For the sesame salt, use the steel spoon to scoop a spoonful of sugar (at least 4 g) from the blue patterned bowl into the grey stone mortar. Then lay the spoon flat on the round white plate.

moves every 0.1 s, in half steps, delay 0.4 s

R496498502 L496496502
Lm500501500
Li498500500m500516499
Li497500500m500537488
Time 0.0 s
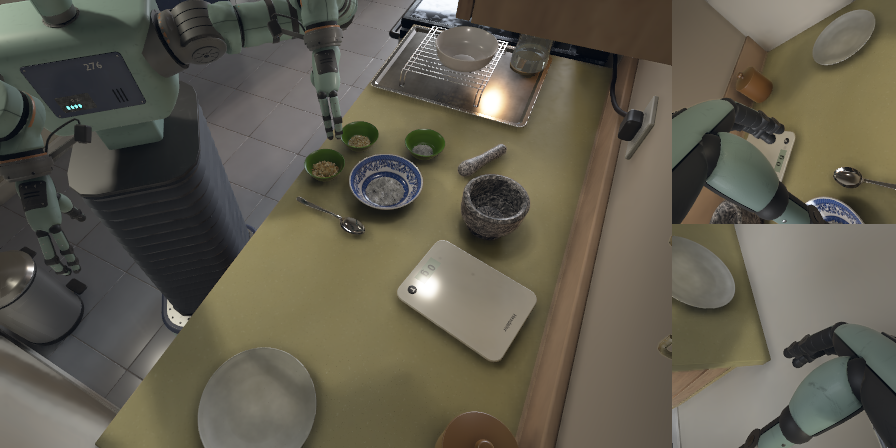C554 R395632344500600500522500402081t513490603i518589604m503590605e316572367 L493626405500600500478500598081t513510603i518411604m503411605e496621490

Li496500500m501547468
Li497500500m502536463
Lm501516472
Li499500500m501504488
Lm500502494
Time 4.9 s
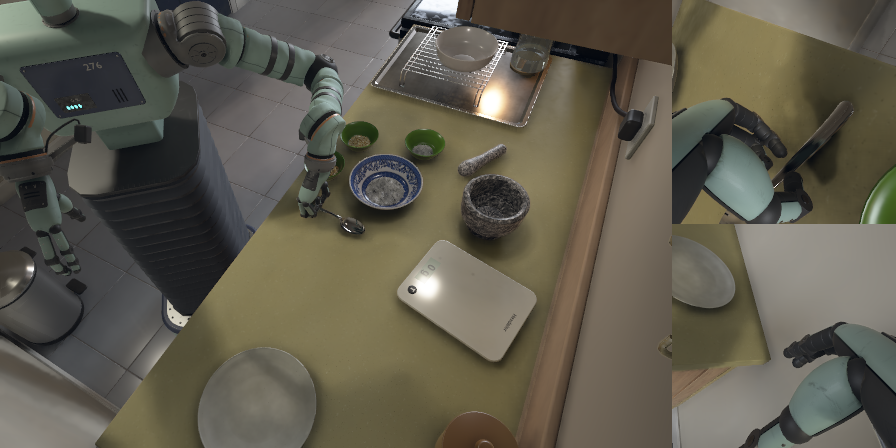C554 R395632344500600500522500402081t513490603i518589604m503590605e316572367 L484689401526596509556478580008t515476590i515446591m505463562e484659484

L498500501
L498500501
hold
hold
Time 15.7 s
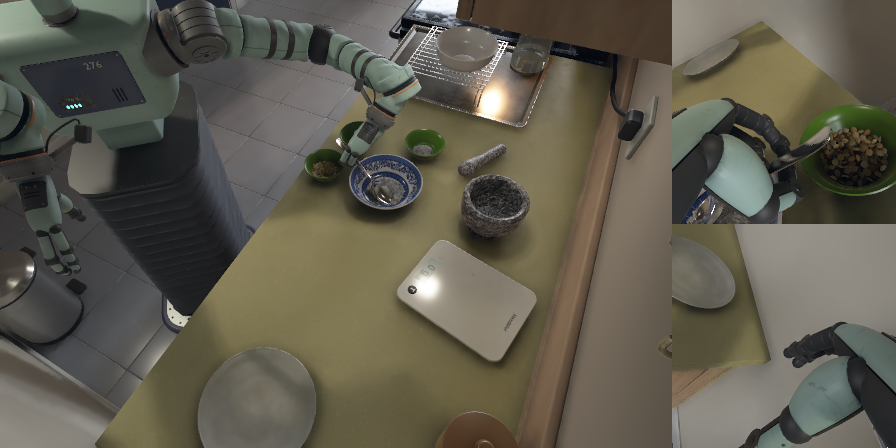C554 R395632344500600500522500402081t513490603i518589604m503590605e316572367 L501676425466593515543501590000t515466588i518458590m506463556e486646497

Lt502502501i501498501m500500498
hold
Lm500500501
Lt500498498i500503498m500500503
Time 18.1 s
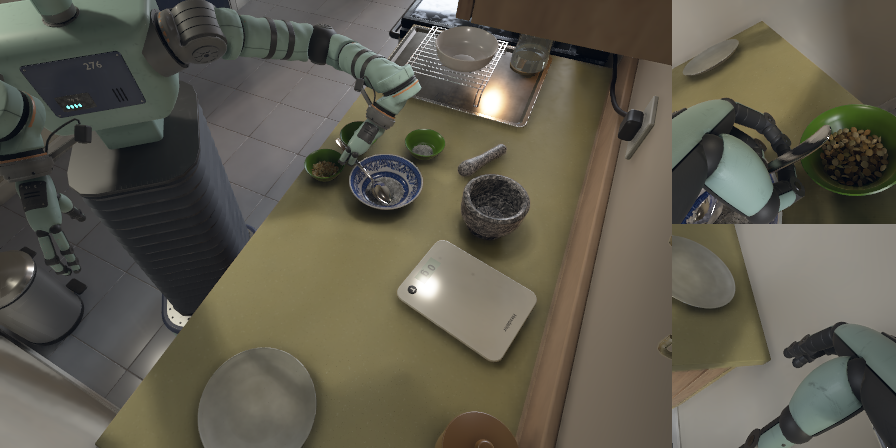C554 R395632344500600500522500402081t513490603i518589604m503590605e316572367 L501676425466593515543501590000t515466588i518457590m506463553e486646497

Lt503484489i503514488m500500499
Lt503489493i501509493m500500498
Lt502494496i501505496m500500498
Lt502498499i501501499m500500498
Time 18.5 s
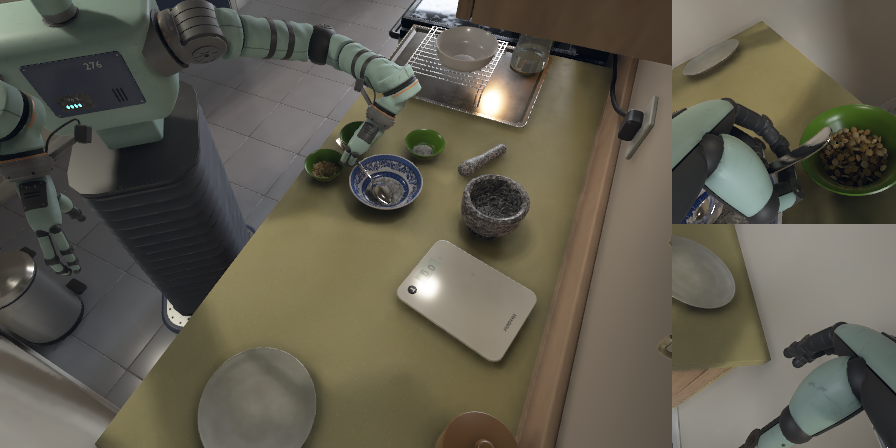C554 R395632344500600500522500402081t513490603i518589604m503590605e316572367 L501676425466593515543501590000t514466588i519458590m506463555e486646497

Lt502502501i501498501m500500498
Li501498501m500499500
Lm500500502
Lt500498499i500502499m500500503
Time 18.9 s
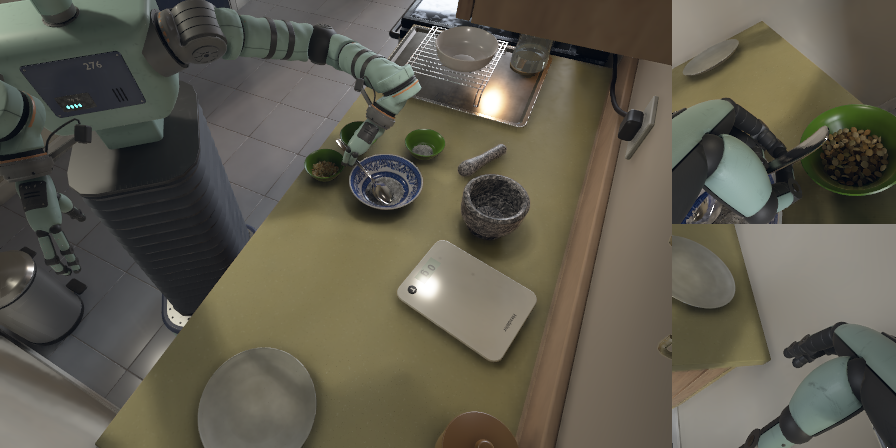C554 R395632344500600500522500402081t513490603i518589604m503590605e316572367 L501676425466593515543501590000t513465588i516458590m506463554e486646497

Lt502490494i502509494m500501503
Lt503484489i503515488m500500501
Lt503486491i504512490m500500498
Lt502491495i503508495
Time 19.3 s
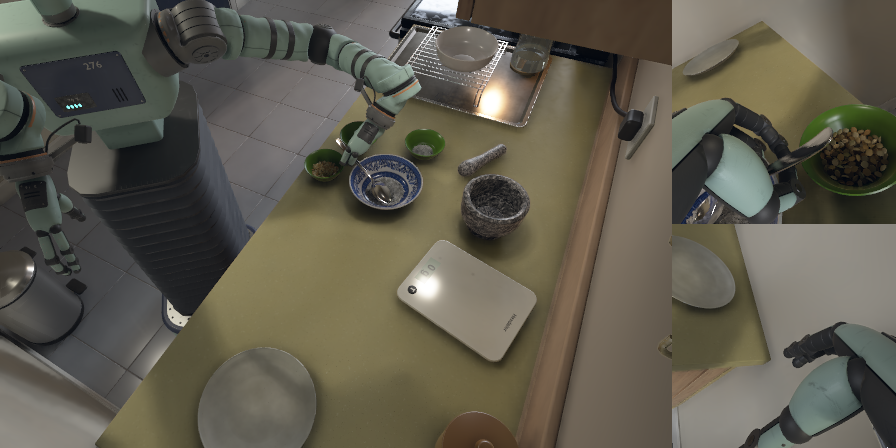C554 R395632344500600500522500402081t513490603i518589604m503590605e316572367 L501676425466593515543501590000t515467589i517456591m506463554e486646497

Lt501496498i502504498m500500498
Lt500501500i501499500m500500498
Lt500502501i501498501m500499499
Lm500500501
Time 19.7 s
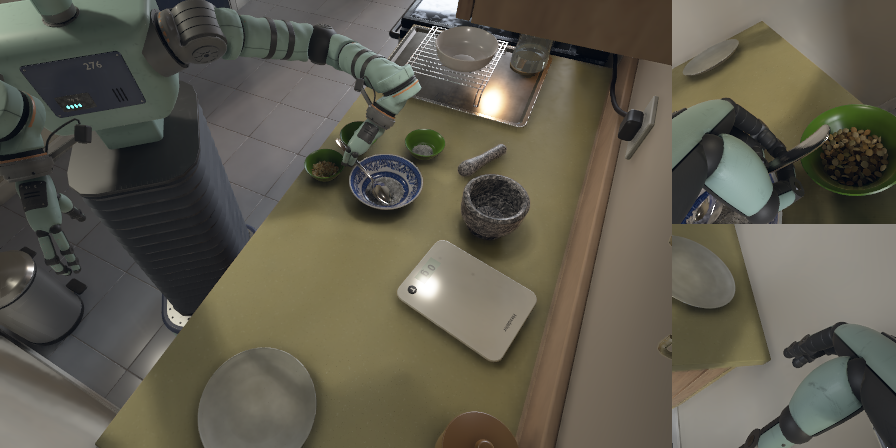C554 R395632344500600500522500402081t513490603i518589604m503590605e316572367 L501676425466593515543501590000t515465588i516458590m506463554e486646497

Lm500500503
Lt501493496i500506496m500501504
Lt502486492i502513491m500500502
Lt503484489i502515488m500500499
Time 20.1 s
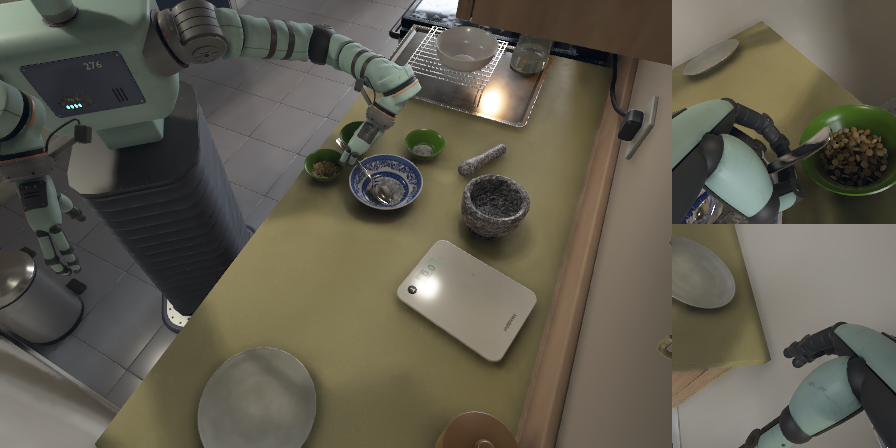C554 R395632344500600500522500402081t513490603i518589604m503590605e316572367 L501676425466593515543501590000t514467589i518456591m506462553e486646497

Lt503488493i502511493m500500498
Lt502493496i502507496m500500498
Lt502498499i502503499m500500498
Lt501502501i501499501m500500498
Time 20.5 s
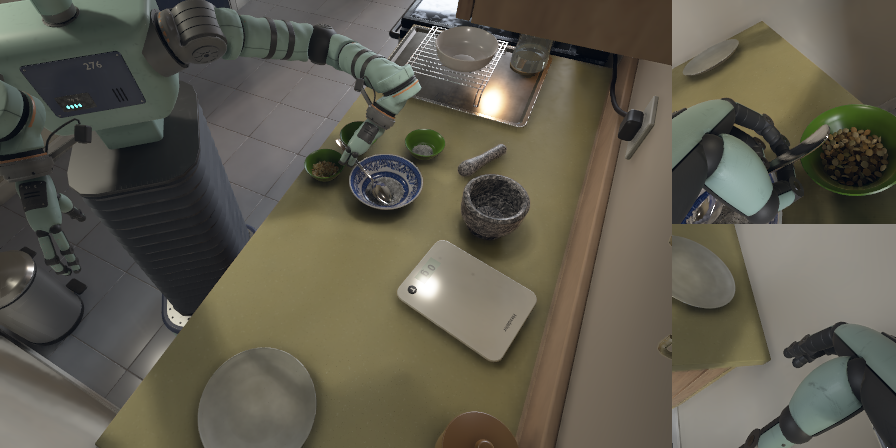C554 R395632344500600500522500402081t513490603i518589604m503590605e316572367 L501676425466593515543501590000t514465588i517458590m506463556e486646497

Lm500499499
Lm500500502
Lt501498498i500502498m500500503
Lt502491494i502508493m500501503
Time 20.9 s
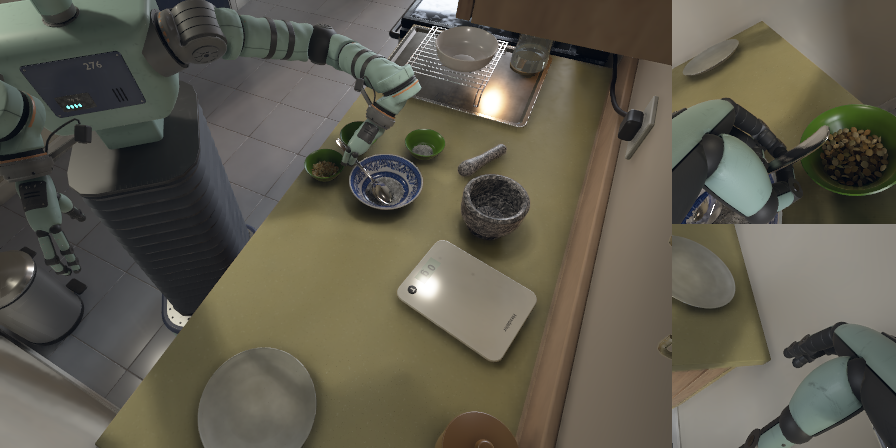C554 R395632344500600500522500402081t513490603i518589604m503590605e316572367 L501676425466593515543501590000t514466589i517458590m506463553e486646497

Lt503485489i503513488m500500501
Lt502488492i503511492m500500498
Lt502492495i503507495
Lt501497499i501502499m500500498
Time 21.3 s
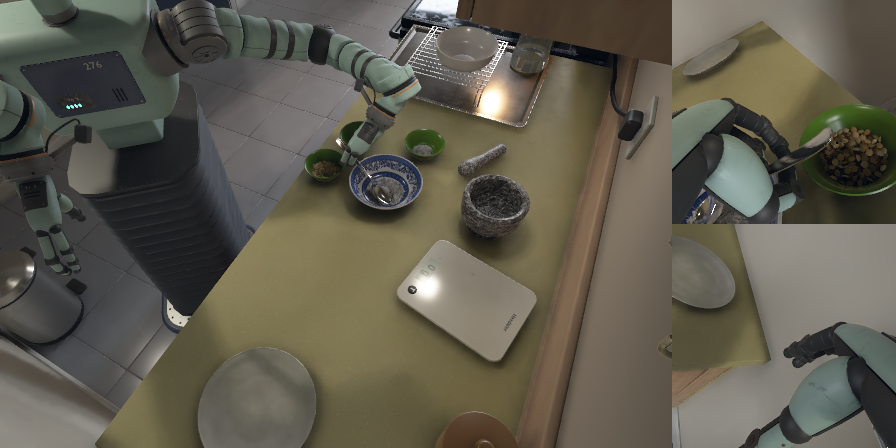C554 R395632344500600500522500402081t513490603i518589604m503590605e316572367 L501676425466593515543501590000t514467589i517457590m506463555e486646497

Lt500502501i500498501m500500498
Li501498501m500499500
Lm500500502
Lt501498499i501502499m499500503
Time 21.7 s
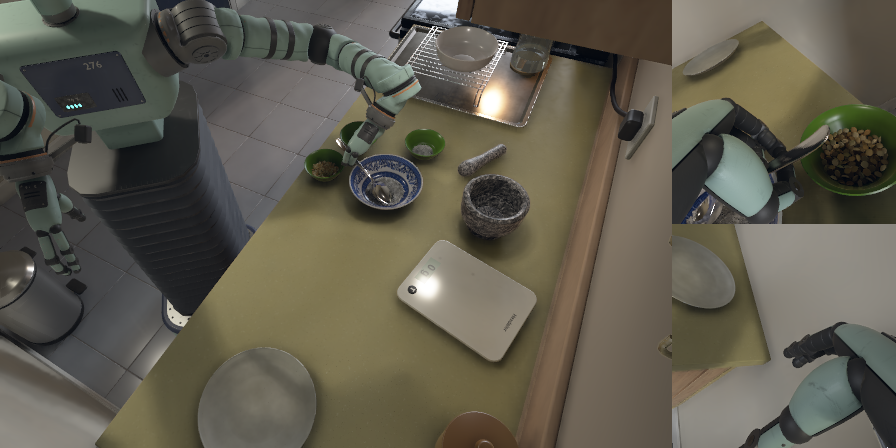C554 R395632344500600500522500402081t513490603i518589604m503590605e316572367 L501676425466593515543501590000t514466588i516458589m506463554e486646497

Lt502490495i502509494
Lt503484490i503515489m500500501
Lt503485491m500500498
Lt502489494i503510494
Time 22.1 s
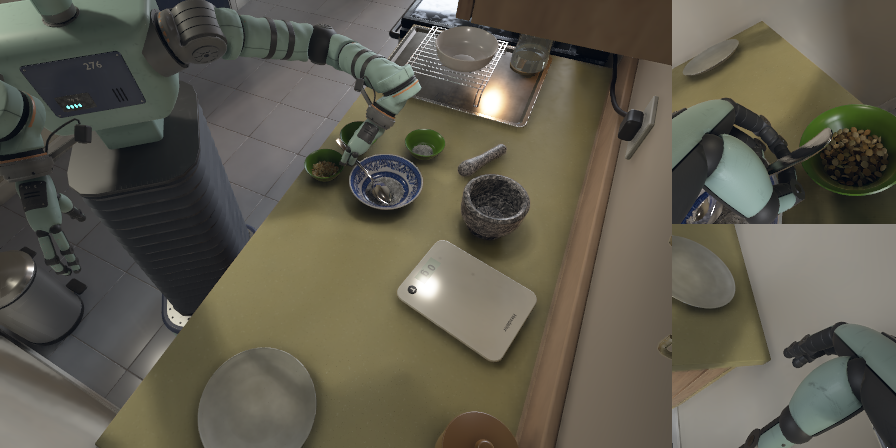C554 R395632344500600500522500402081t513490603i518589604m503590605e316572367 L501676425466593515543501590000t514467589i517456590m506463554e486646497

Lt501495497i501505497m500500498
Lt501500500i501501500m500500498
Lt501501501i501499501m500499498
Lt501501501m500500501
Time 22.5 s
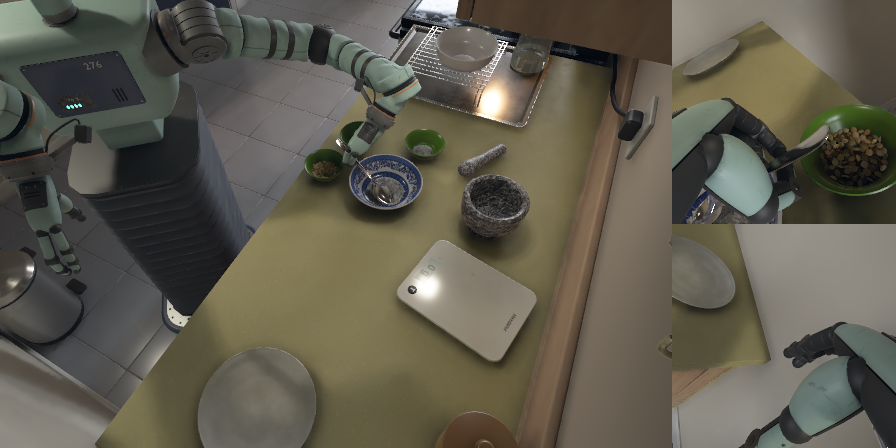C554 R395632344500600500522500402081t513490603i518589604m503590605e316572367 L501676425466593515543501590000t514465588i516458590m505463554e486646497

Lt500501500m500500503
Lm500501504
Lt501494496i501506496m500500503
Lt502487492i502511491
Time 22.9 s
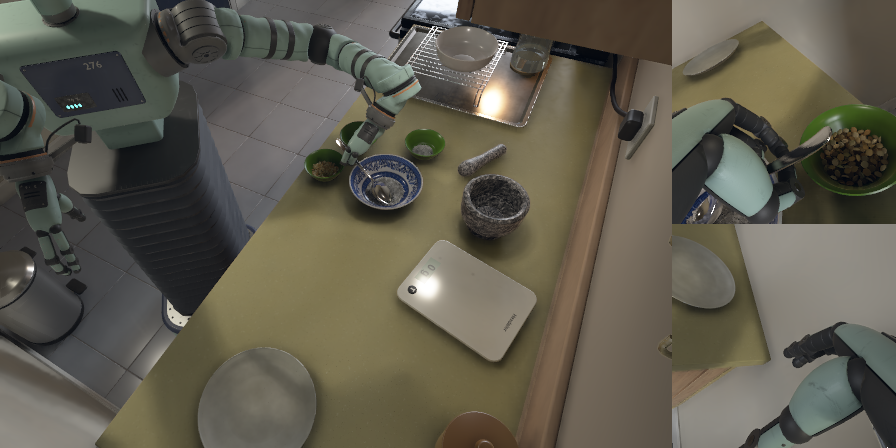C554 R395632344500600500522500402081t513490603i518589604m503590605e316572367 L501676425466593515543501590000t514467589i517457591m505462552e486646497

Lt503484489i502514488m500500499
Lt502488492i500509493m500500498
Lt502493496i501506496
L499496503499502498500t502498499i501502499m500500498
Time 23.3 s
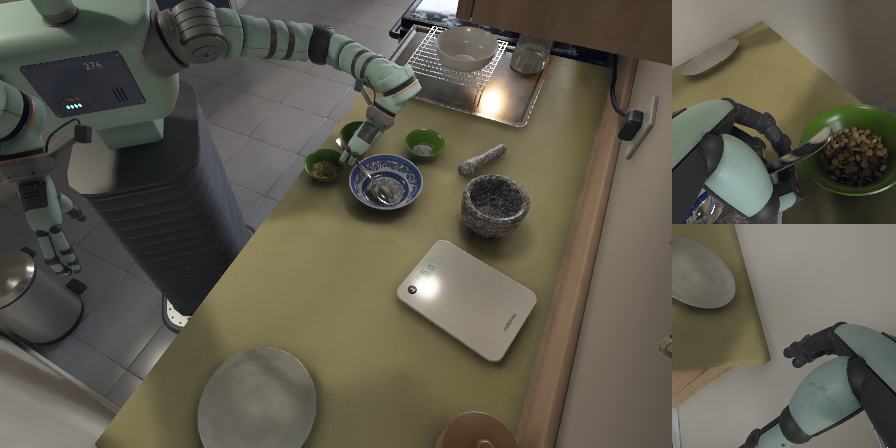C554 R395632344500600500522500402081t513490603i518589604m503590605e316572367 L501676425466593515543501590000t514466588i519458590m505463556e486646497

L500496504495506494500t502502501i501498501m500500498
L502498508490512489500m500499499
L504498512486518485500m500500501
L506496513481520480500t500499499i500501499m500500503
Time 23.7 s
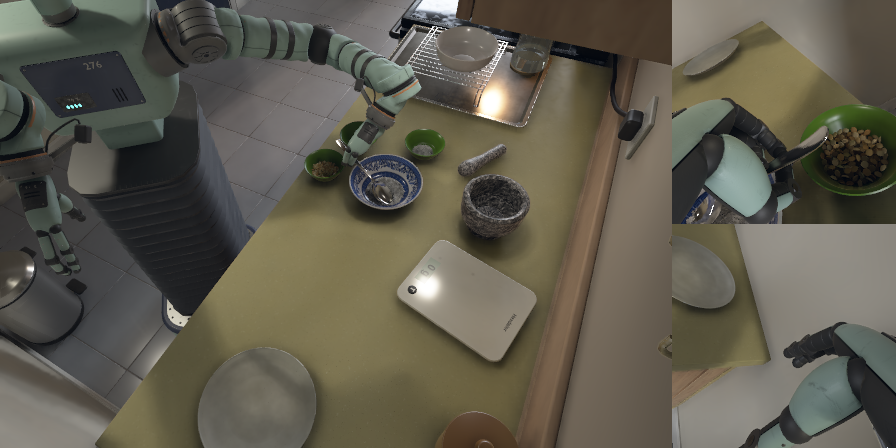C554 R395632344500600500522500402081t513490603i518589604m503590605e316572367 L501676425466593515543501590000t513465588i516458590m505463554e486646497

L506496513481522480500t501491495i501509494m500501503
L506498513481522480500t503485490i503514489m500500501
L506498513481522480500m500500498
L506498513481522480500t503490494i503509494
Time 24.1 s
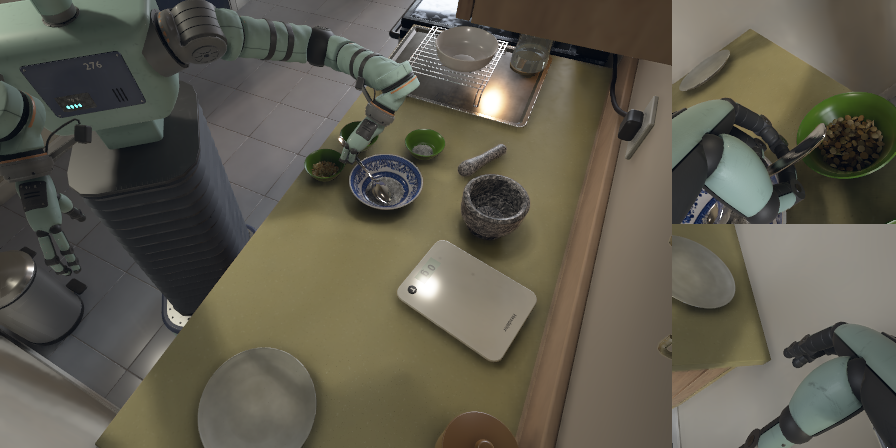C554 R395632344500600500522500402081t513490603i518589604m503590605e316572367 L502677427477597510552504585000t514467589i517456591m505463554e485648498

L506500513480522481500t502495497i502505497m500500498
L507500514481522480500t501500500i501501500m500500498
L509502513481522480500t500502501i500498501m500499498e483526497
L509504513481522480500m500500501e481530494
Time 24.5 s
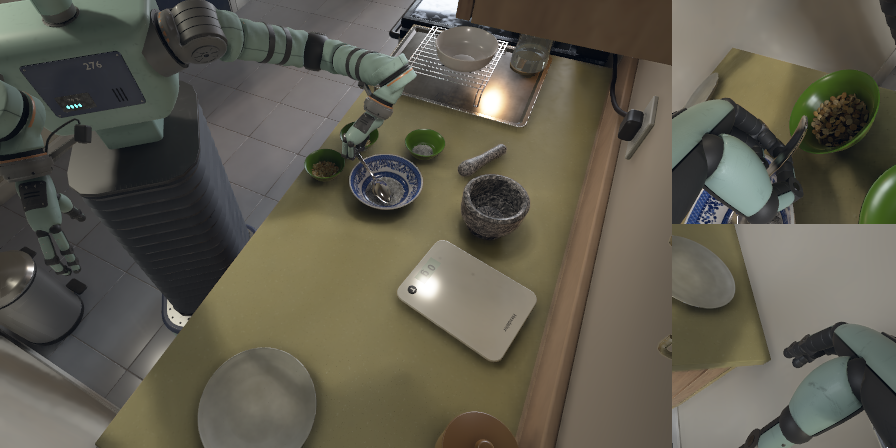C554 R395632344500600500522500402081t513490603i518589604m503590605e316572367 L505677429493600498567506574000t514465588i516458590m505463554e481652499

L510508515481522480500m500500503
L510510515484520481500t501495497i501505497m500501504
L506508513487516487500t502488493i502512492
L502506508491512491500t503484489i502515488m500500499
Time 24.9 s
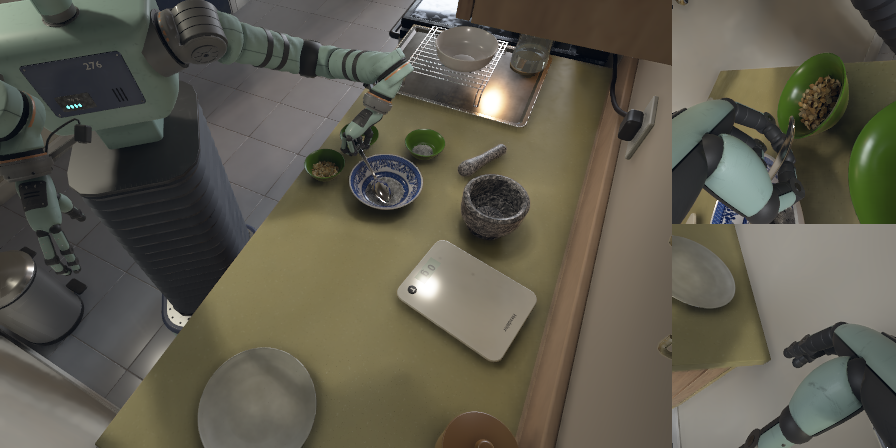C554 R395632344500600500522500402081t513490603i518589604m503590605e316572367 L507678431507598483579505561000t514467589i518457591m505462552e477658499

Lt502488492i501510492
Lt502492495i502507495m500500498
L499496503t502497498i502503498m500500498
Lt501502501i501498501m500500498
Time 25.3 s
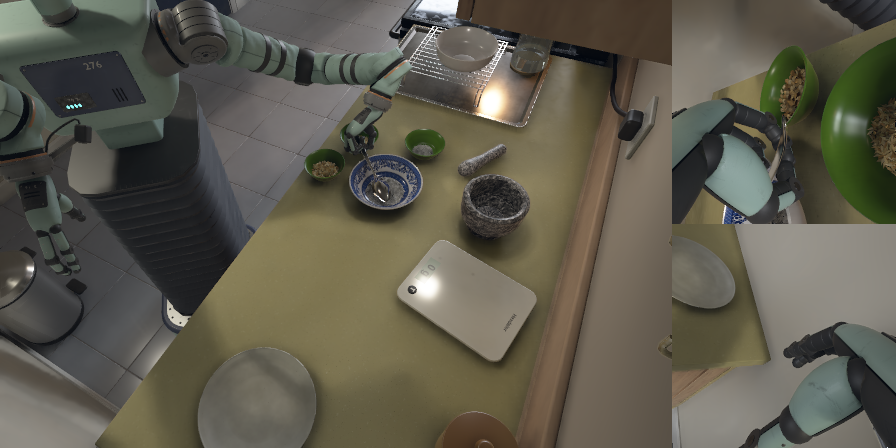C554 R395632344500600500522500402081t513490603i518589604m503590605e316572367 L510681434515594471587501549000t514465588i518458589m505463556e473663499

hold
Lt500506502i499495502m500500501
L498498501499500498500t500512503i499489502m500500505
Lt499515501i498483501m500501509
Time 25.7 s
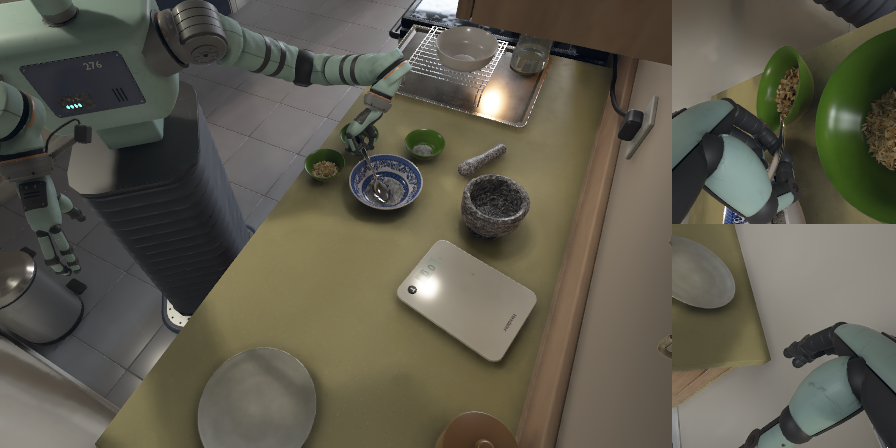C554 R395632344500600500522500402081t513490603i518589604m503590605e316572367 L510681434516594470588500547000t514466588i518458590m505463553e473663498

Lt500512500
Lt500506499m500500505
Lt500501500i498498500
hold
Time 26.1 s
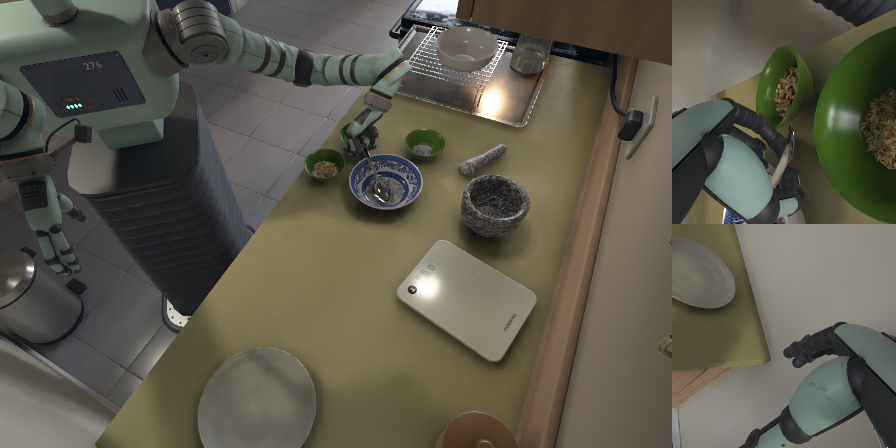C554 R395632344500600500522500402081t513490603i518589604m503590605e316572367 L510681434516594470588500547005t514474591i517450592m505463555e473664498

Lt500499500i499501500
hold
hold
L496492502i500501500
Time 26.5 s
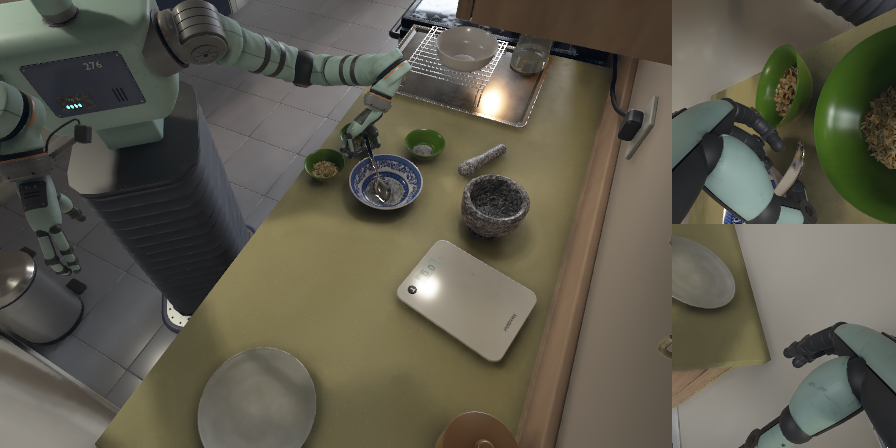C554 R395632344500600500522500402081t513490603i518589604m503590605e316572367 L510681434516594470588500547018t514482590i515439592m505464562e473664498

L496486502t501499500
L498478501
L498472501t500499500
L496466502
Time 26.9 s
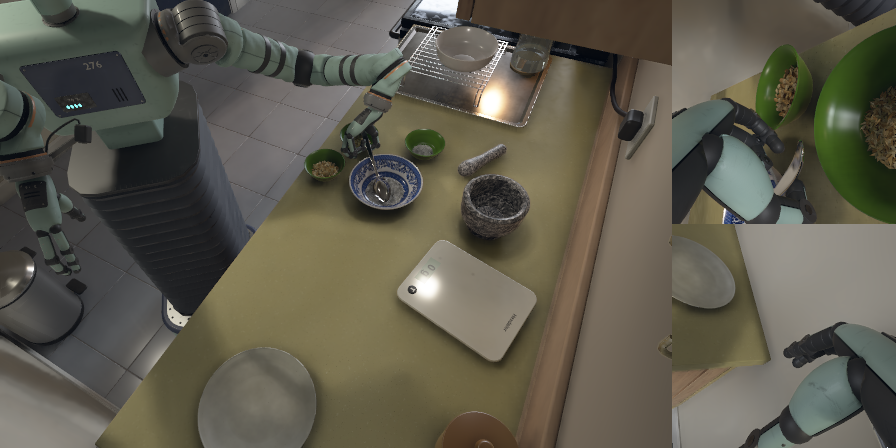C554 R395632344500600500522500402081t513490603i518589604m503590605e316572367 L510681434516594470588500547017t514481590i514440592m505464562e473664498

L496462502
L498466501
L498474501
L496484502
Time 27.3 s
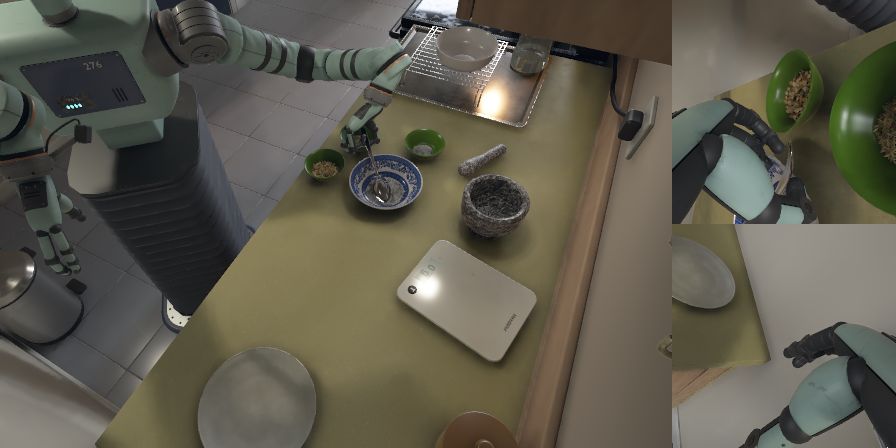C554 R395632344500600500522500402081t513490603i518589604m503590605e316572367 L510676434517594470588500547016t514480590i514440592m505464562e474661499

hold
hold
hold
hold
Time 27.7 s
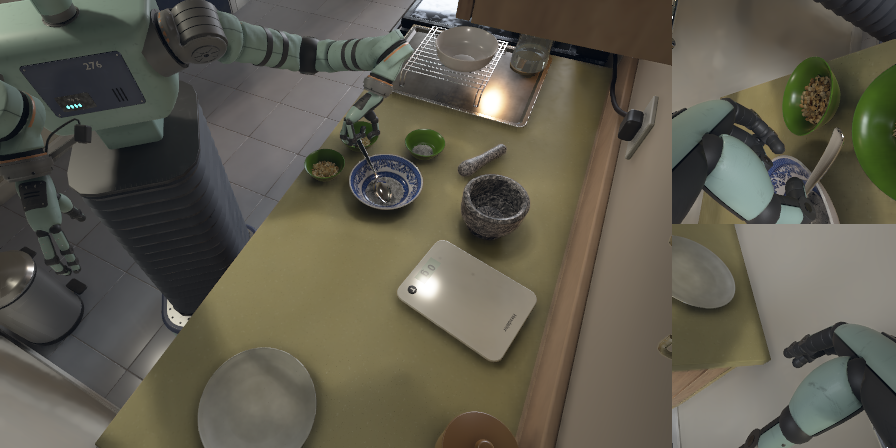C554 R395632344500600500522500402081t513490603i518589604m503590605e316572367 L510670434517594470588500547016t514480590i514440592m505464562e477657501

Lt500502504i499497505m500500505
Lt500511512i500487512m499497520
Lt500522514i501476512m498478537
Lt501526508i504476506m498458536
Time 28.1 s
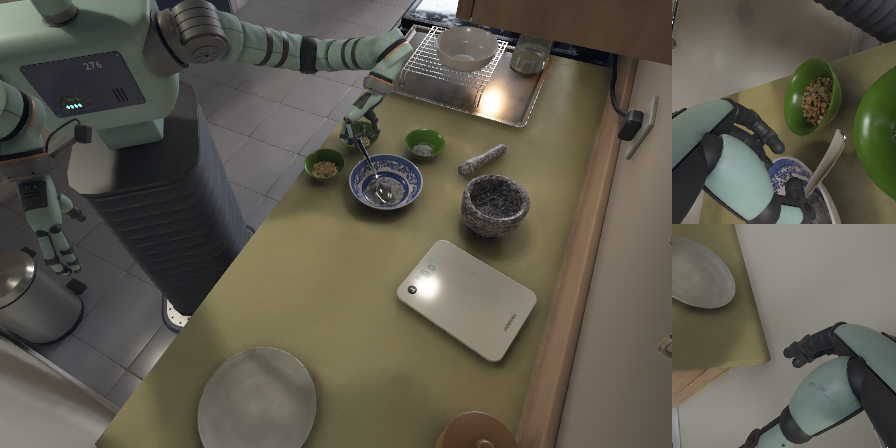C554 R395632344500600500522500402081t513490603i518589604m503590605e316572367 L510670434516594470588500547016t514480590i514440592m505464562e477656501

Lt499520501i504486501m499451522
Lt499511499i503494499m500469507
Lm500483500
Lm500493500
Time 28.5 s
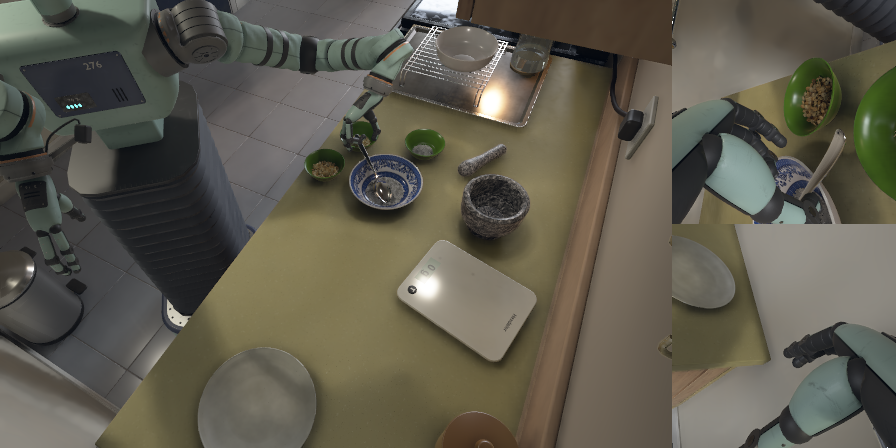C554 R395632344500600500522500402081t513490603i518589604m503590605e316572367 L510670434516594470588500547045t514495604i514421605m504454591e477656501

Lt500492501i500506501m500504500
L496496502503500496500t500486501i500512501m500512500e502502495
L496494502506502490500t500485501i500515501e503500496
L494494501511504486500t499488500i500512500m500512500
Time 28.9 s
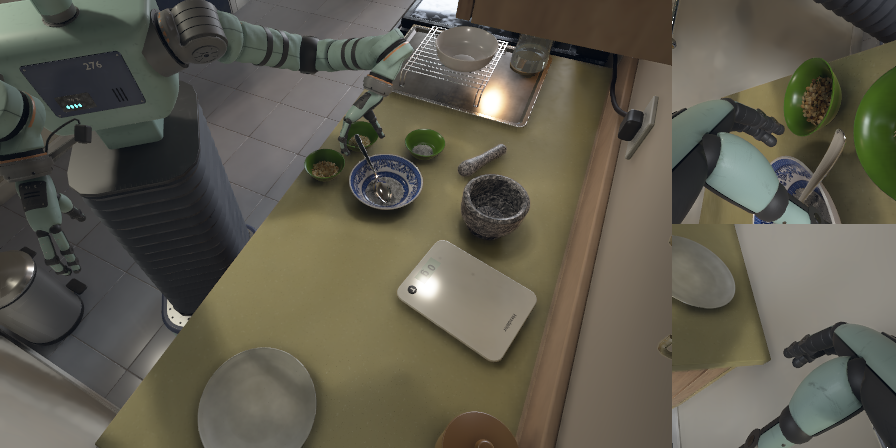C554 R395632344500600500522500402081t513490603i518589604m503590605e316572367 L510670434516594470588500547081t513511603i518412604m503413605e477656501

L491494500512506483500t499488500i500512500m500512500
L491492500511506481500t500487500i500512500m500512500
L492492502513504480500t500488500i500512500m500512500
L490492503513504482500t500490500i500512500m500512500
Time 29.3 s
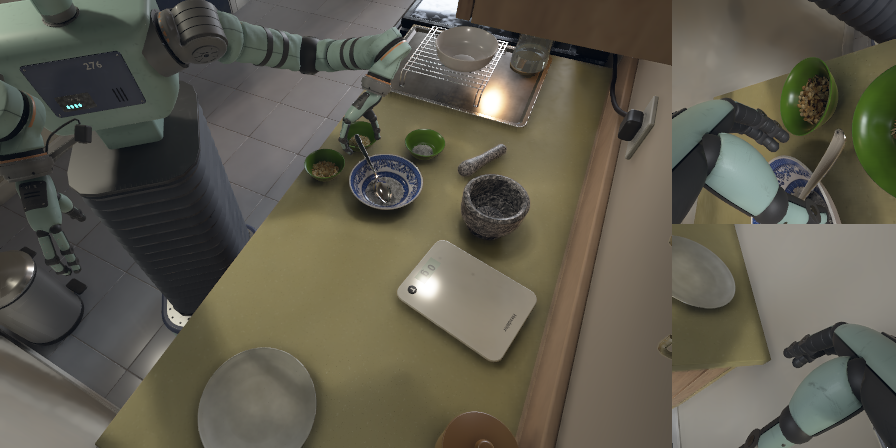C554 R395632344500600500522500402081t513490603i518589604m503590605e316572367 L510670434522594474588492546057t513495605i518427605m503424605e478656501

L489494501513506482500t500492500i500505500m500505500
L491494500513506480500t500497500i500504500m500505500
L492494502513506480500t500500499m500501500e506494495
L492494502512506483500t501494498i500506499m500504499
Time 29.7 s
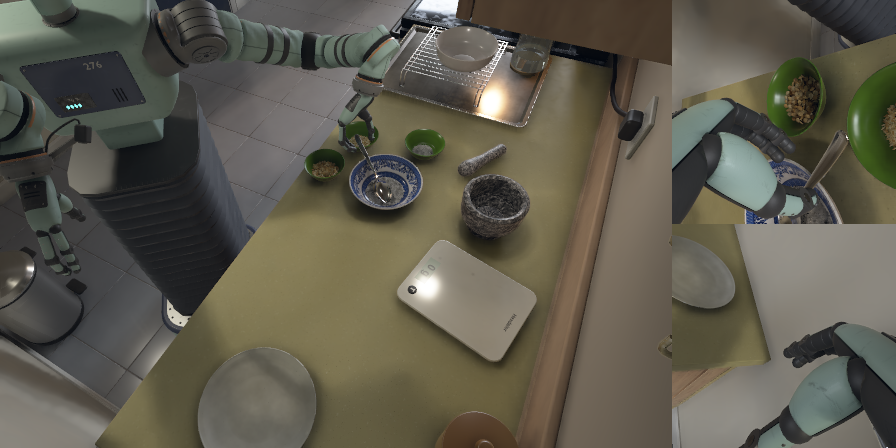C554 R395632344500600500522500402081t513490603i518589604m503590605e316572367 L509669434533593481588477542032t513483605i517439605m503438605e478654502

L491494500512504483500t500498500i500501500m500502500
L492496502513504480500t500494499i500504499m500502499
L492498502513506480500t501488497i500508498m500504499
L491500500513506482500t500501500i500498500m500500501
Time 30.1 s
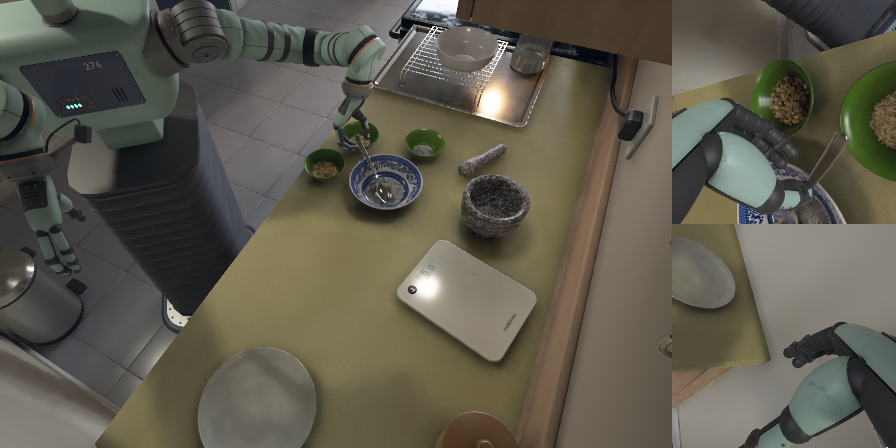C554 R395632344500600500522500402081t513490603i518589604m503590605e316572367 L508668434545589489585461534022t513478604i517445605m503443605e480651502

L491504500513506482500m500499501
L492512502512504483500t499507502
L495518503512504483500
L495520503508504485500
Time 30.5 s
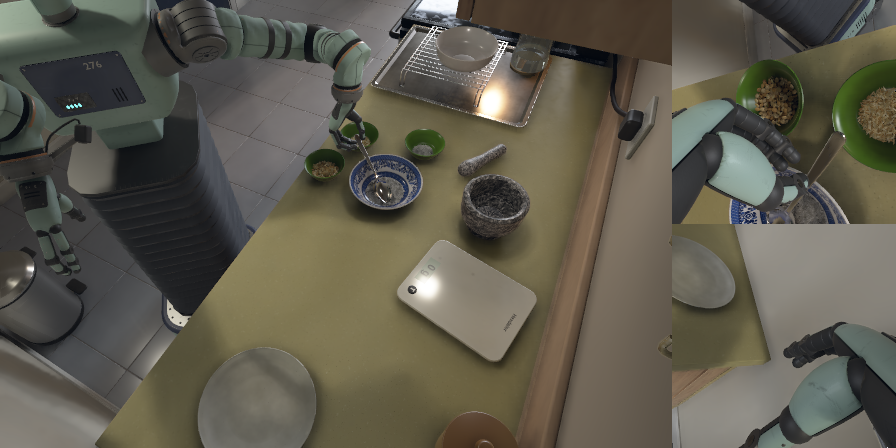C554 R395632344500600500522500402081t513490603i518589604m503590605e316572367 L507668434557582496580446526008t513469603i518451604m503447604e482648502

L496516502506504490500
L496508502
hold
hold
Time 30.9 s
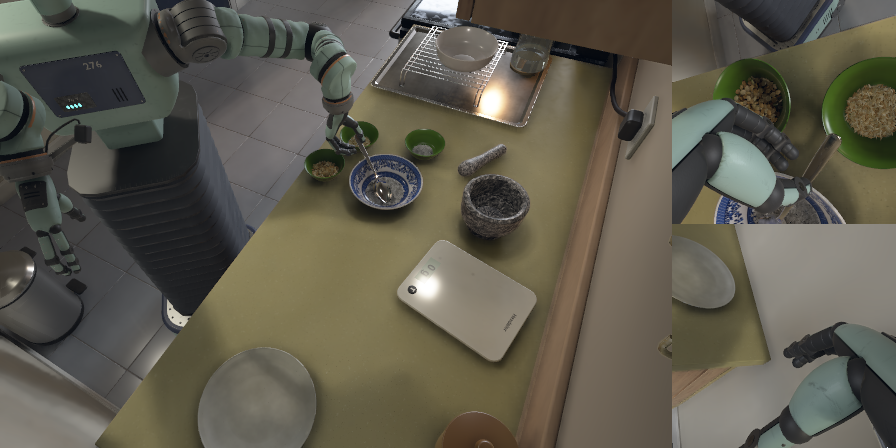C554 R395632344500600500522500402081t513490603i518589604m503590605e316572367 L506672434567574502573434518018t513476604i518445605m503445606e483647501

hold
L503500501e496514496
L507506501
L510508502
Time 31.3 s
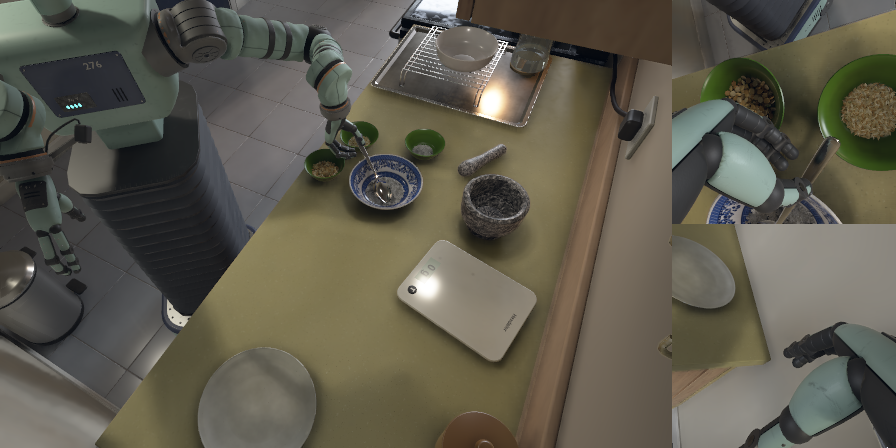C554 R395632344500600500522500402081t513490603i518589604m503590605e316572367 L506674434569572502571431515018t513476604i518445605m503445606e482649501

L510506502
L505504502
L504504503
hold
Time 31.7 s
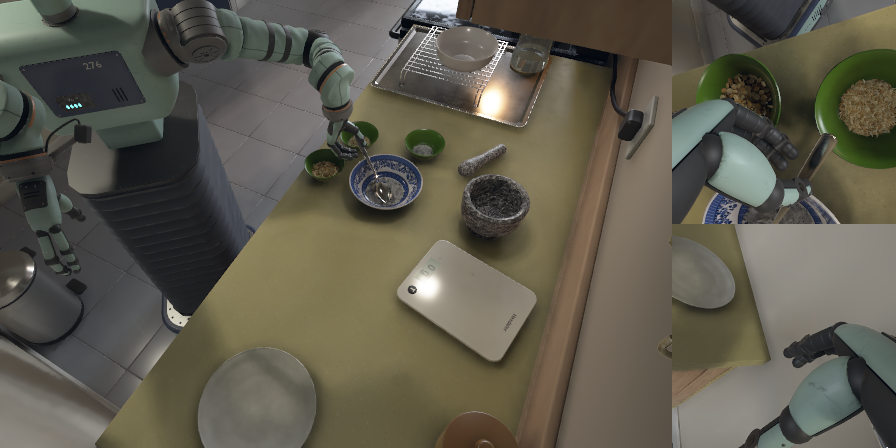C554 R395632344500600500522500402081t513490603i518589604m503590605e316572367 L507675434569572502571431515018t513476604i518445605m503445606e481651500

hold
L498496501
hold
Lt500497500i500502500m500503500
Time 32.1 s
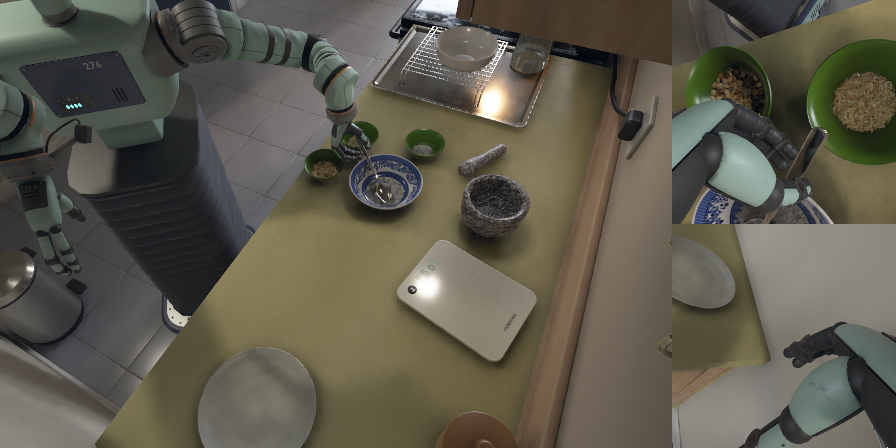C554 R395632344500600500522500402081t513490603i518589604m503590605e316572367 L509677434569572502571432515018t513476604i518445605m503445606e480653499

Lt500495500i500504500m500506500
L499496503t500495500i500504500
Lt500495500i500504500m500506500
Lt500496500i500504500m500506500
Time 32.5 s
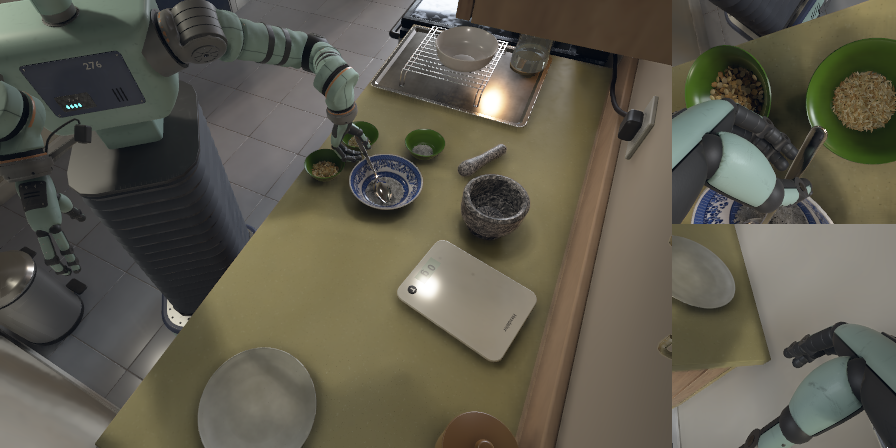C554 R395632344500600500522500402081t513490603i518589604m503590605e316572367 L509677434569572502571431515018t513476604i518445605m503445606e480654499

Lt500496500i500504500m500506499
Lt500500499i500505500m500501499
Lt500501500i500505500
Li500505500
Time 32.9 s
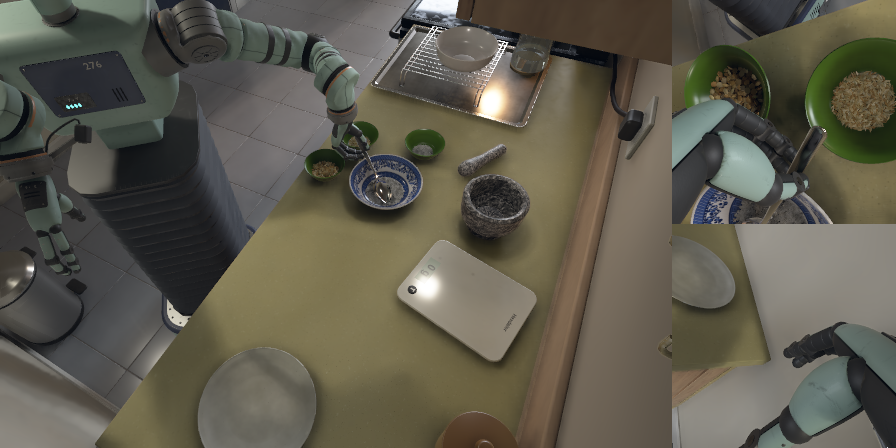C554 R395632344500600500522500402081t513490603i518589604m503590605e316572367 L509677434569572502571431515006t513470605i517450605m503453606e480653499

Lt500496499i500502499m500502499
Lt501486495i499507496m501506498
Lt502478491i499512494m501508497
Lt503477490i499513494m501508497
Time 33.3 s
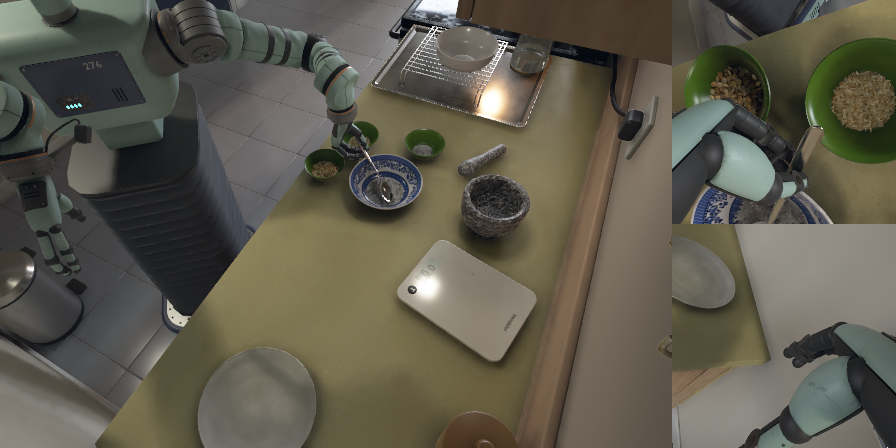C554 R395632344500600500522500402081t513490603i518589604m503590605e316572367 L509677434569572502571431515004t513470604i518455605m503454605e480653499

L498496501i499513494
Li499513493m500507496
L499494503t502479490
hold
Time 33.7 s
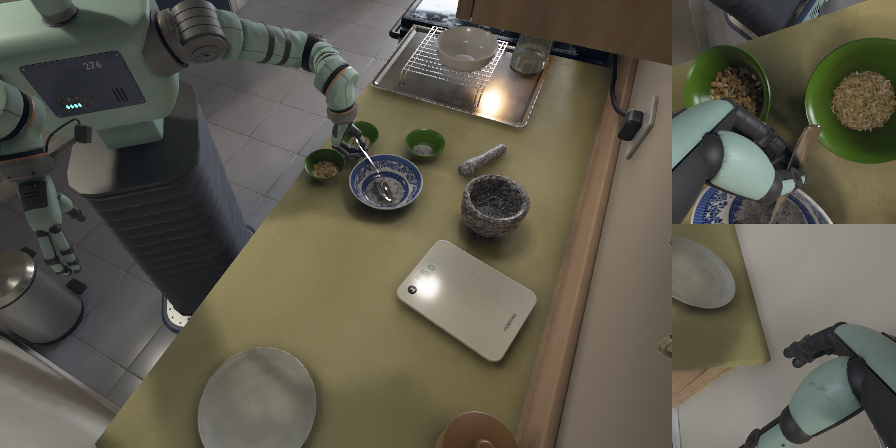C554 R395632344500600500522500402081t513490603i518589604m503590605e316572367 L509677434569572502571431515000t513467604i517457604m504456605e480653499

hold
L499494503
hold
L498496501
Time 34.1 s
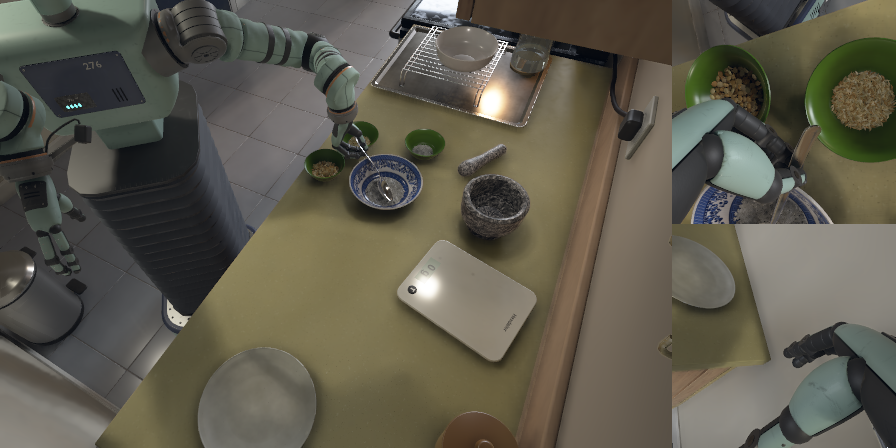C554 R395632344500600500522500402081t513490603i518589604m503590605e316572367 L510676434569572502571431515000t513467604i515457604m504457604e480653499

hold
hold
L491484500500496504500
L485472496499490512500
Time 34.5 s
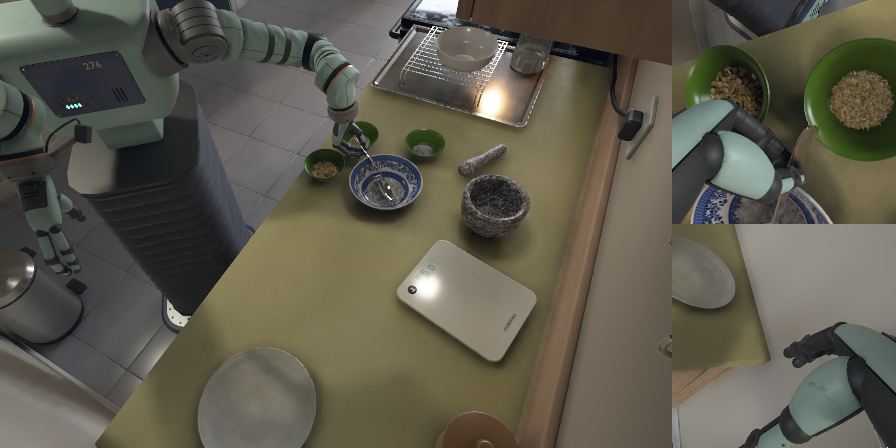C554 R395632344500600500522500402081t513490603i518589604m503590605e316572367 L510676435569572502571431515000t513467604i515457604m504457604e481653500

L479470495498486519500
L474470493496482524500
L471474492495478527500
L471478492495478527500e511482495
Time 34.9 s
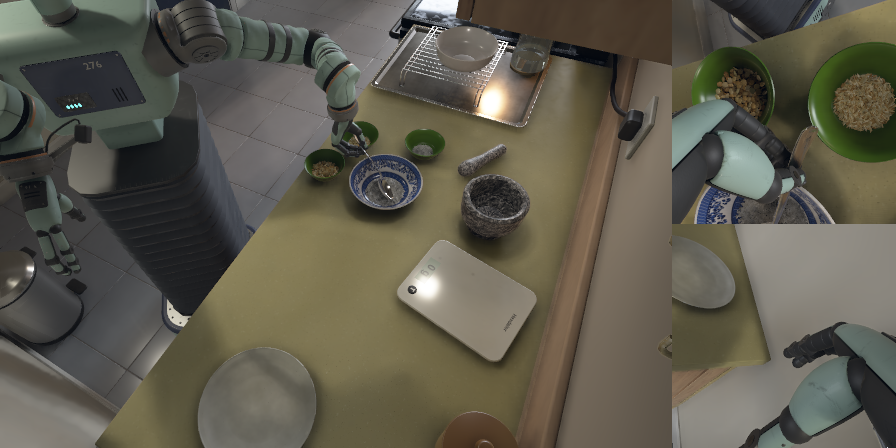C554 R395632344500600500522500402081t513490603i518589604m503590605e316572367 L508674434566575505573435518000t513467604i515457604m504457604e483648500

L474482493494480528500
L474486493492480529500
L475490495491480527500
L476492496490480525500
